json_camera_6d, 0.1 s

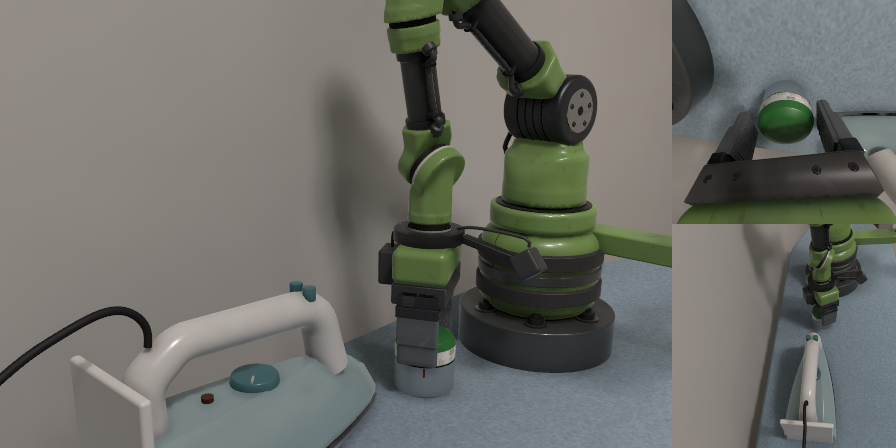R 92 117 715, 0 97 25, -31 24 -92, 74. Camera 1221, 0 -97 -25
{"arm": {"position": [0.092, 0.117, 0.715], "rotation": [0.949, 0.077, -0.305, -0.314, 0.236, -0.920], "gripper": 0.074}}

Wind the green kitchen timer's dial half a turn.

{"arm": {"position": [0.092, 0.118, 0.715], "rotation": [0.949, 0.076, -0.305, -0.314, 0.236, -0.919], "gripper": 0.034}}
